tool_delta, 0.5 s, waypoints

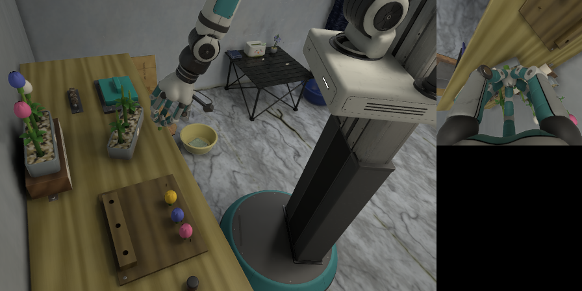R -96 557 682, -40 91 -7, -89 -41 -19, 22, tips 0 -18 146, 17 -6 146, 12 16 146, -12 15 146, -19 -6 146. Camera 718, 9 69 72, 99 -12 0

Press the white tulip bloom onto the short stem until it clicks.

R410550484501492516485t500515492i479507487m486481486r513483488l519507489
